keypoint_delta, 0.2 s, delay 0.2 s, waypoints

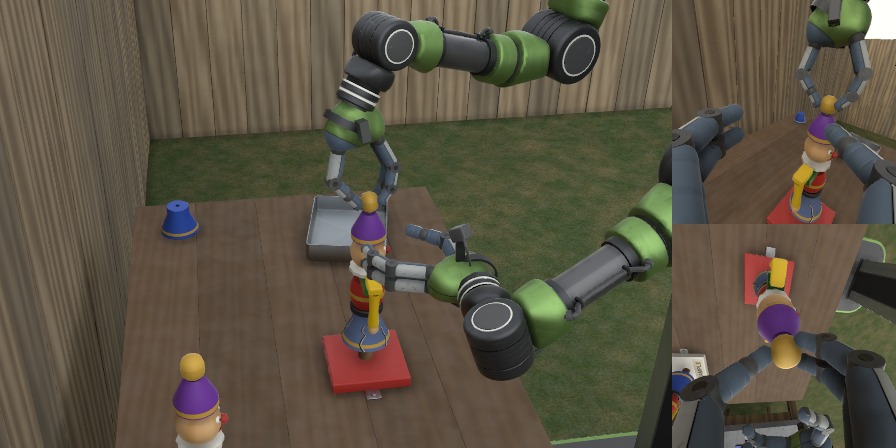R 49 662 1163, 19 98 -11, 91 -14 38, 18, tips 0 -18 144, 12 17 146, -12 18 146. L 81 663 1030, -73 0 68, 68 0 73, 75, tips 0 47 146, 12 -45 147, -12 -45 147. Base. Camera 991, 0 52 85, 100 0 0

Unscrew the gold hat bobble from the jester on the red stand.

R505501508483500498497499475t500497500i500502500m500502500 L501500500502500504496500497t500500500i500500500m500500500 B500500500
